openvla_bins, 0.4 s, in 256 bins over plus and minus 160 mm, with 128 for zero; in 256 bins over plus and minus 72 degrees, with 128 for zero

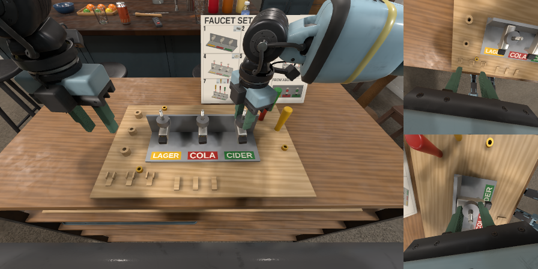R 113 -41 444, 0 63 78, 38 72 -58, 34. L -208 -19 330, 1 63 78, 100 5 -5, 40. Base. Head 0 51. Camera 437, 0 -63 -78

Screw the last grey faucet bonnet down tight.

128 128 129 128 184 197 56 128 128 128 128 128 128 92 128 128 128 128 128
